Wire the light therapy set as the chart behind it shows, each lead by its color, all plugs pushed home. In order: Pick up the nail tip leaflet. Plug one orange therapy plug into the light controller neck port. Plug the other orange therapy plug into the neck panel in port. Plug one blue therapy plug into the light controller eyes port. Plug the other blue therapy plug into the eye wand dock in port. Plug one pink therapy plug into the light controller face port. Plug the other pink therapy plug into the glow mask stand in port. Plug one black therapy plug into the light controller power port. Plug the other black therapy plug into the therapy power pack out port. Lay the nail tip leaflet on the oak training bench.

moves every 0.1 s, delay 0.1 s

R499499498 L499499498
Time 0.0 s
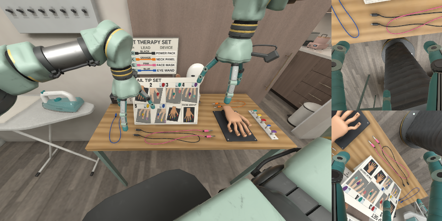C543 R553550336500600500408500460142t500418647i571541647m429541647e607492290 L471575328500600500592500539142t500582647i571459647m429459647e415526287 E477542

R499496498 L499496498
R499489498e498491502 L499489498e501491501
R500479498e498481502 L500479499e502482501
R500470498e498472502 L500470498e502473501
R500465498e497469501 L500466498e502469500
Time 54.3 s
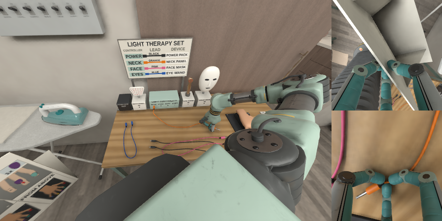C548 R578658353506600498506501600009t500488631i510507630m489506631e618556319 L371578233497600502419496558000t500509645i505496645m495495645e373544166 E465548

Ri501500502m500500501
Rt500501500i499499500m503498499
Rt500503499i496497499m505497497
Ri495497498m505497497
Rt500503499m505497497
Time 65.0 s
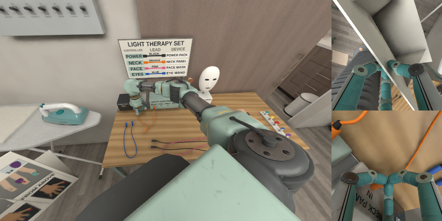C548 R457649381499599511415505448003t500492632i509506633m494507632e521578347 L371578234497600502419497558000t500509645i505496645m495495645e373544167 E465548

R503496496t500490500i507503499m491502500
R503496495t500490502i508504501m490502501
Rt500493501i506504501m491502501
R502498496t500498501i503502501
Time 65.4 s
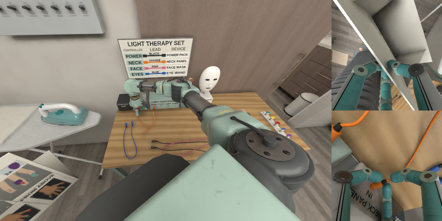C548 R457648379499599511415505448019t500482633i515508632m485509632e523577347 L371578233497600502419496558000t500509645i505496645m495495645e373544165 E465548

Rm499501500
Rt500501500m501500500
hold
hold
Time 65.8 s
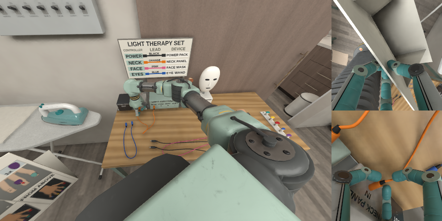C548 R457648378499599511415505448022t500481633i516510633m483510633e523577347 L371578233497600502419496558000t500509645i505496645m495495645e373544165 E465548

hold
hold
hold
R502499500
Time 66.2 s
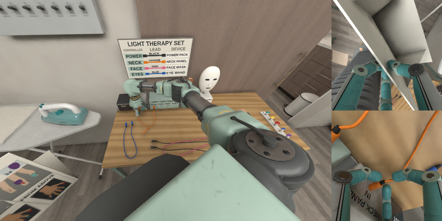C548 R457648378499599511415505448022t500481633i516510633m483509633e523577347 L371578233497600502419496558000t500509645i505496645m495495645e373544165 E465548

R503499500
hold
hold
hold
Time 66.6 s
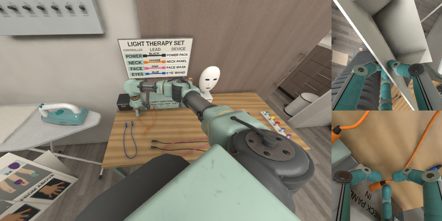C548 R458648378499599511415505448022t500481633i516510633m483509633e524578347 L371578233497600502419496558000t500509645i505496645m495495645e373544165 E465548

R502495498
R502491497
R502484494
R502479490
R502475482500498500500
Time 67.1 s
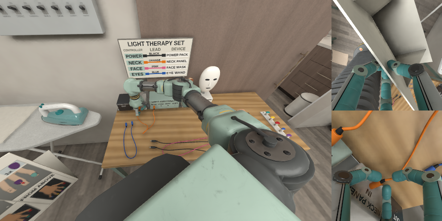C548 R458646378499599511415505448022t500481633i516510633m483509633e524576347 L371578233497600502419496558000t500509645i505496645m495495645e373544165 E465548

R501475474499497500500
R495483468498494500500
R488494465498493500500
R479507466498491500500
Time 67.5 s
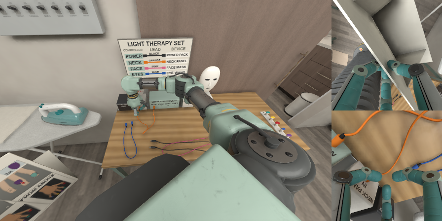C548 R457638370499599510416505445022t500481633i517510633m483509633e527572349 L371578233497600502419496558000t500509645i505496645m495495645e373544165 E465548

R474515470498491500500
R476517477498492500500
R482513485498494500500
R491507492
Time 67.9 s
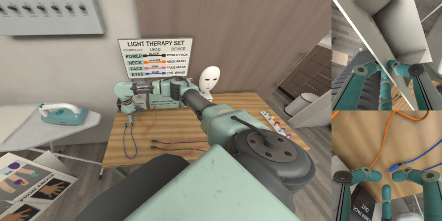C548 R449642360498600508423504437022t500481633i517510633m483509633e520575347 L371578233497600502419496558000t500509645i505496645m495495645e373544165 E465548

R497501496
R501499499500500500500
R502498499
hold
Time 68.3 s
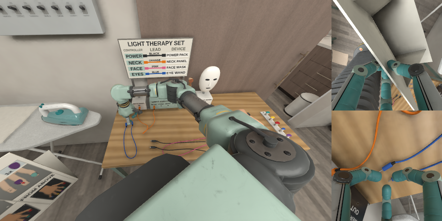C548 R447644358498600507424503435022t500481633i517510633m483509633e518577345 L371578233497600502419496558000t500509645i505496645m495495645e373544165 E465548

R501499499t500503500i497498500m503498500
R502503497t500502499i497498499m503499499
R503508494t500503500i497498500m503499500
R505516490t500502499i498499499m502499499
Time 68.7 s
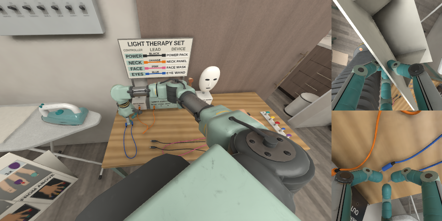C548 R447645358498600507424503435017t500483632i514508633m486508632e518577345 L371578233497600502419496558000t500509645i505496645m495495645e373544165 E465548

R505522487500501501500t500501500i499500500m501499500
R505525488
R504524491
R503520495
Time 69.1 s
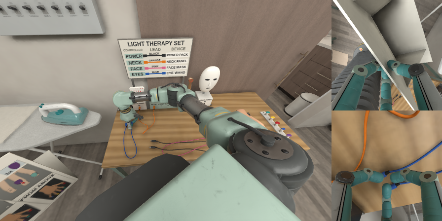C548 R448652354498600507424503435014t500485632i513508632m487507632e519581344 L371578233497600502419496558000t500509645i505496645m495495645e373544165 E465548

R502516497
R501510499
R502506499
Ri501501502
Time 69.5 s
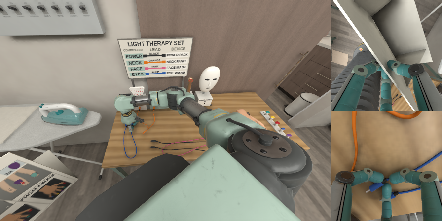C548 R448657353498600507424502435013t500485632i512507630m487507632e519585343 L371578233497600502419496558000t500509645i505496645m495495645e373544166 E465548

R502504501i502501503
Ri503501504
Ri503502505
Ri503502506
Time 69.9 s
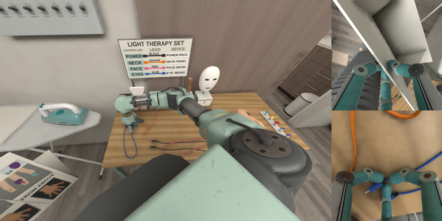C548 R447658353497600506424502435013t500485632i512507630m487507632e518585343 L371578233497600502419496558000t500509645i505496645m495495645e373544166 E465548

Ri505503506
Rt500505500i503503503m504498500
hold
Rt500505500
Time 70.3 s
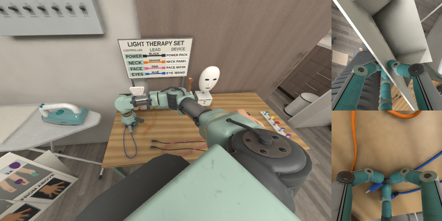C548 R447657353497600506424502435011t500487632i513507630m488507632e518585343 L371578233497600502419496558000t500509645i505496645m495495645e373544166 E465548

Rt500500499i502502503m500499500
Rt500502499i499500502m503498498
Rt500504498i496498500m505496496
Rt500505497i495497499m507495495
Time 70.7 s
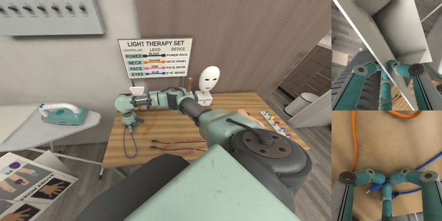C548 R447658353497600506424502435009t500488632i513507629m490507632e518585343 L371578233497600502419496558000t500509645i505496645m495495645e373544166 E465548

hold
Rt500504497
Rt500502499i499499501m502498499
hold
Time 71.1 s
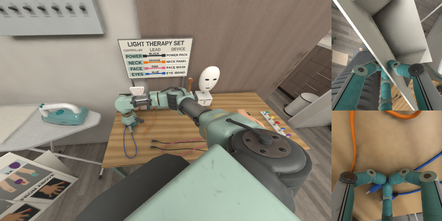C548 R447658353497600506424502435006t500490631i511507629m493506631e518585343 L371578233497600502419496558000t500509645i505496645m495495645e373544166 E465548

hold
R502500501
R502497501
R503491501
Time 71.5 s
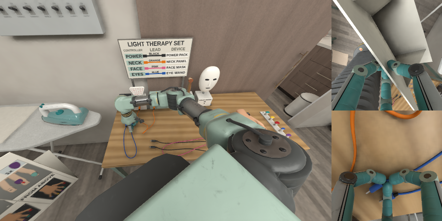C548 R448658353497600506424502435006t500489632i511507629m493506631e518585343 L371578233497600502419496558000t500509645i505496645m495495645e373544166 E465548

R504483500500501500500
R506472497t500503499i498499500m502497498
R509462494499502500500i499500500
R511453493499502499500t500502499i500500501m501498499
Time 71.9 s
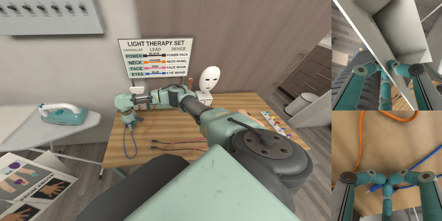C548 R449652352498600506423502436005t500490632i510506630m493506632e520583344 L371578233497600502419496558000t500509645i505496645m495495645e373544165 E465548

R511447493499503499500t500502499i500500501m502497499
R510442494498503499500t500503499i499499500m503496498
R512440495498504499500
R518442497497503499500i498499499
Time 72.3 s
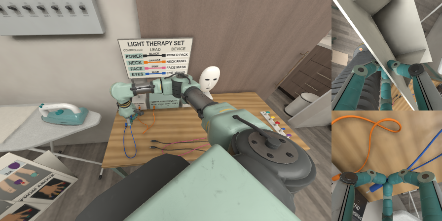C548 R452634350498600505421502438004t500490632i510506630m493506632e523572348 L371578233497600502419496558000t500509645i505496645m495495645e373544165 E465548

R528448499498503499500t500504498
R540457501498503499500m504496497
R550464503498504499500
R557471505497504499500
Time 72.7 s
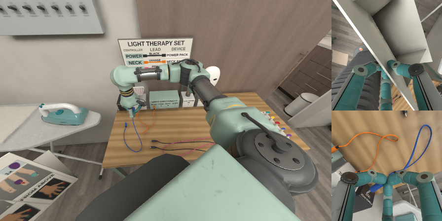C548 R461617350499600503419501442003t500491632i508505630m493507632e531559352 L371578233497600502419496558000t500509645i505496645m495495645e373544165 E465548

R559477506
R559489508497503499500
R558501511498503499500
R558512514498504499500
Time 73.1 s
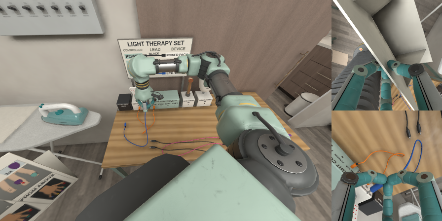C548 R480611352500600501417500445003t500491632i508505630m493507632e549552354 L371578233497600502419496558000t500509645i505496645m495495645e373544165 E465548

R558518515498503499500t500503499i501500501m502496498
R558522516498503499500
R557524516498503499500i500500501
R553529517498504500500
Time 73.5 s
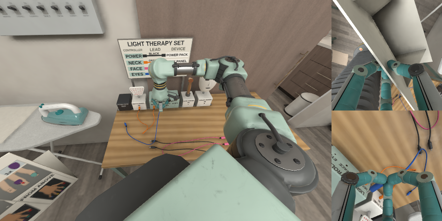C548 R500617357501600498415500448003t500491633i509505630m493507633e567556351 L371578233497600502419496558000t500509645i505496645m495495645e373544165 E465548

R548535516498504500500
R542542517498504500500
R537546518498503499500
R530546520499503499500
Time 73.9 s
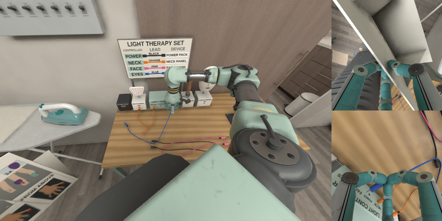C548 R515630363501600495412499452003t500491633i509505631m493507633e581562346 L371578233497600502419496558000t500509645i505496645m495495645e373544165 E465548

R524543521499503499500
R515536524t500504498i499499499m504495497
R508528525500502500500i498499499
R502520525t500504497m505495496
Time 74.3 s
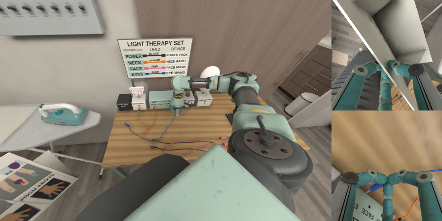C548 R523644371502600493411499455002t500491633i508505631m493507633e584568344 L371578233497600502419496558000t500509645i505496645m495495645e373544165 E465548

R499513521500501501500m505494496
R499507515
R500503509t500503498i500500501m503495497
R501501504
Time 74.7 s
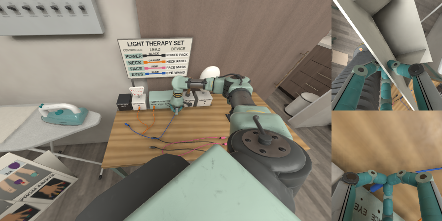C548 R523649378501600493410498456002t500491633i508504630m493507633e580571345 L371578233497600502419496558000t500509645i505496645m495495645e373544165 E465548

hold
hold
hold
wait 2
R500499499
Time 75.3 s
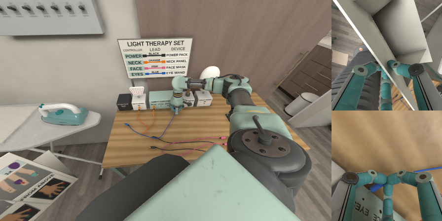C548 R523650379501600493410498456002t500491633i508504631m493507633e579572345 L371578233497600502419496558000t500509645i505496645m495495645e373544165 E465548

hold
hold
R500496501501500500500
R500494502502501500500
R499491503503501501500
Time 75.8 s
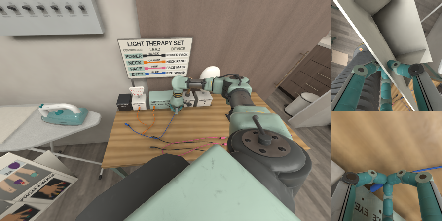C548 R523650379501600493410498456002t500491633i508504631m493507633e579572345 L371578233497600502419496558000t500509645i505496645m495495645e373544165 E465548

R500492503503501501500
R500495503
R500498504502500500500
R498501504
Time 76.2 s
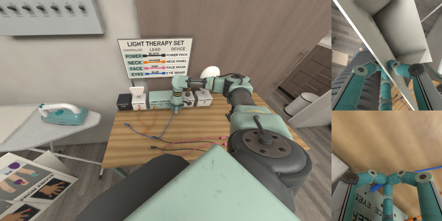C548 R522648380500600497410499457002t500491633i508504631m493507633e580571345 L371578233497600502419496558000t500509645i505496645m495495645e373544165 E465548

R497503505
R497504504
R498504504
R500501505502500500500t500504498i500500499m504495497
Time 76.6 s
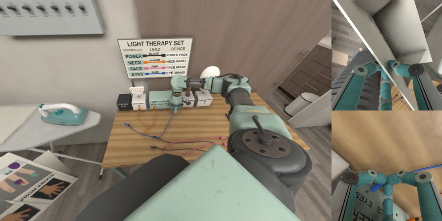C548 R521649382501600497410499457002t500491633i508504631m493507633e578572345 L371578233497600502419496558000t500509645i505496645m495495645e373544165 E465548

R501498507504499500500i499499498m504494496
R502496508508498501500t500505497m505494496
R503495510511498501500i498499499
R503495511512498501500
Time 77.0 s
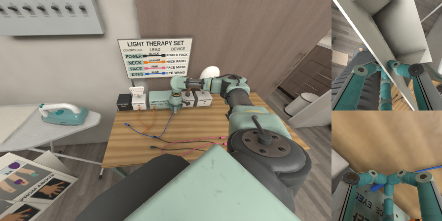C548 R521649383501600500411501455001t500493633i508504630m494508633e578572346 L371578233497600502419496558000t500509645i505496645m495495645e373544166 E465548

R502495512512498501500
R502495514511498501500
R502495515509498501500
R502495517m504491496
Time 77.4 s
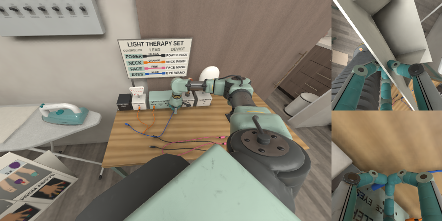C548 R521650384500599512412506453002t500493633i508505631m495509633e581573345 L370578234497600503419496558000t500509645i505496645m495495645e372544167 E465548

R501497512503499501500
R500496513t500505496i496497498m505490494
hold
R500496514t500506495i495497497m507489493
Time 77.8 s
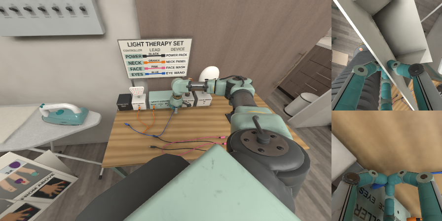C548 R521649386499599516412507452002t500493633i508505630m495510633e582573345 L370578234497600503419496558000t500509645i505496645m495495645e372544168 E465548

hold
hold
hold
R500495514
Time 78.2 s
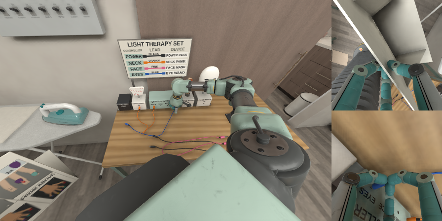C548 R521649386499599516412507452002t500493633i508505630m495510633e582573345 L370578234497600503419496558000t500509645i505496645m495495645e372544168 E465548

hold
R501494514
hold
hold
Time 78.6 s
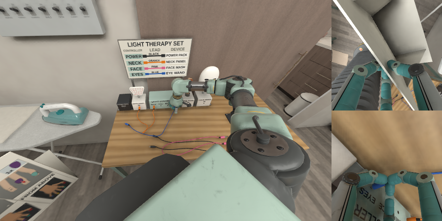C548 R521649386499599516412507452002t500493633i508505630m495510633e582573345 L370578234497600503419496558000t500509645i505496645m495495645e372544168 E465548

hold
R500494513
hold
hold
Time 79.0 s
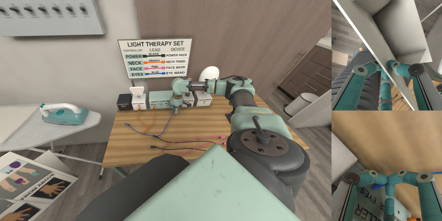C548 R522649386499599516412507452002t500493633i509505630m495510633e582573345 L370578234497600503419496558000t500509645i505496645m495495645e372544168 E465548

R500494513
hold
R498494512
R496496509
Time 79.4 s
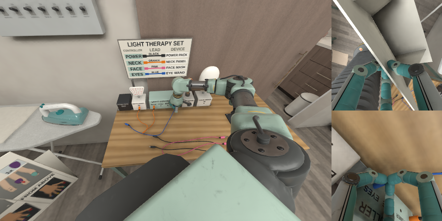C548 R522648387499599517412507452002t500493633i509505630m495509633e582572345 L370578234497600502419496558000t500509645i505496645m495495645e372544167 E465548

R496498509
R497500509
R499500509
R501499510
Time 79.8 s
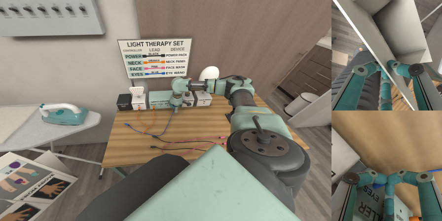C548 R521649388499599517412507452002t500492633i509504630m495509633e581572345 L370578234497600503419496558000t500509645i505496645m495495645e372544167 E465548

R501497510 L501498502
R500496511
hold
hold
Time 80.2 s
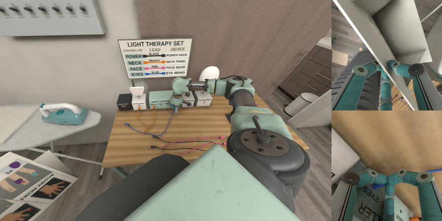C548 R522649388499599517412507452002t500492633i509504630m495509633e582573345 L370578234497600503419496558000t500509645i505496645m495495645e372544167 E465548

hold
hold
R499496504
R500496499t500506496m506490494
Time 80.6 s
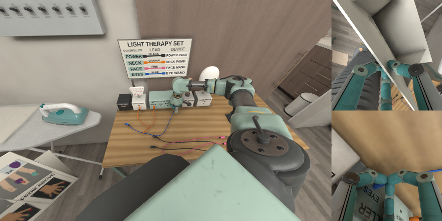C548 R522649388499599517412507452002t500492633i509504630m495509633e582573345 L370578234497600503419496558000t500509645i505496645m495495645e372544168 E465548

R500496497t500502497i497499499m502493496
R501497496t500495499i503503501m494497498
R501497496t500490499i507505502m490502499
R501497496t500490500i509507504m489503500
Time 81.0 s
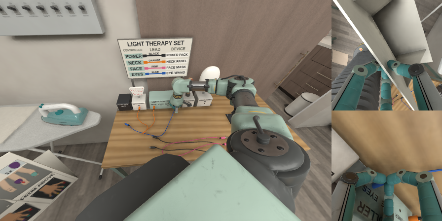C548 R522648385499598518412507452004t500489633i509504629m493508633e583572343 L371578233497600502419497558000t500509645i505496645m495495645e372544165 E465548

R501497495i509507503m490502500
Ri504503502m496500501
Ri501500500m499499500
Ri499499500
